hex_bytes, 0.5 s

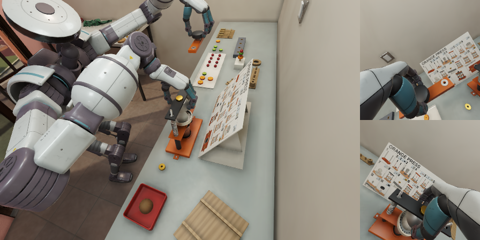R -54 466 514, 0 100 -2, 94 0 -35, 66, tips 22 15 153, 34 101 155, 10 101 155. L 45 336 842, 0 100 0, -94 0 34, 48, tips 21 -23 153, 33 -91 154, 9 -90 154. Base. Camera 697, -8 74 66, 99 11 0

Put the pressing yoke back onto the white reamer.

81281181D800800800923800800800800800800800800800800800800800800800B9F800800800800800800800800800800800800
